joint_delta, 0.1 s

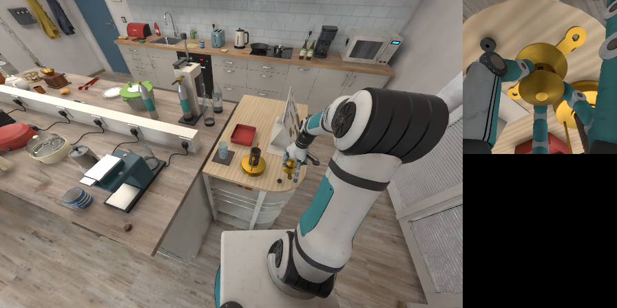R joints 19 18 116 1 46 -87, 499 -145 121, 0 1 -100, 39 92 1, 35, tips 0 -24 146, 96 -31 142, 16 22 147, -15 22 146, -89 -29 145. Torso joints 735. Base. Camera 19 184 777, 65 -2 -76, -2 -100 0

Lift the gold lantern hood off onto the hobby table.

R518549494492454477485t500510495i500500500m494492496r506492496l500500500 B500500500
